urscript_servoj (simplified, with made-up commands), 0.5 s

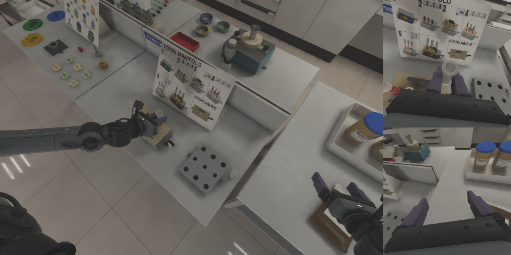R joints 94 82 -122 128 -9 -35 -86, 512 -307 279, 80 17 -58, 21 -98 0, 94. L joints -1 78 -38 126 5 -34 -108, 475 325 205, 81 -14 -57, -16 -99 0, 24. Torso joints 762. Base. Head 29 63. Camera 215 31 836, 40 22 -89, 49 -87 0
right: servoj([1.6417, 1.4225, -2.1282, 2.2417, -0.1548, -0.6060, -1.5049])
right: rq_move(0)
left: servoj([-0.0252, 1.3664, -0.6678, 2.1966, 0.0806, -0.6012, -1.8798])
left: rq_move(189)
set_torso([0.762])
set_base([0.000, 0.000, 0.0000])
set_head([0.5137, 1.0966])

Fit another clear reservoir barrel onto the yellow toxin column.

right: servoj([1.6418, 1.4222, -2.1281, 2.2418, -0.1553, -0.6077, -1.5044])
left: servoj([-0.1293, 1.6381, -0.7038, 2.1771, 0.2641, -0.4874, -1.7079])
left: rq_move(206)
set_base([0.000, 0.000, -0.0001])
set_head([0.5155, 1.0971])
